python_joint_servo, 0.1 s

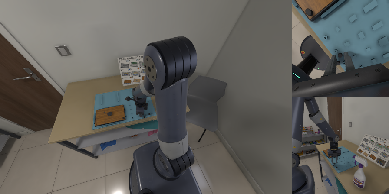R joints -13 28 114 0 38 -60, 380 77 38, 0 0 -100, 96 -28 0, 23. Torso joints 429. Base. Camera 15 135 676, 61 -16 -77, -25 -97 0
arm.servo_j([-0.234, 0.494, 1.985, 0.000, 0.664, -1.056])
arm.gripper.move(0.023)
torso.move(0.429)
base.move(0.000, 0.000, 0.000)

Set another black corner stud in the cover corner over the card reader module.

arm.servo_j([-0.234, 0.512, 1.990, 0.000, 0.642, -1.056])
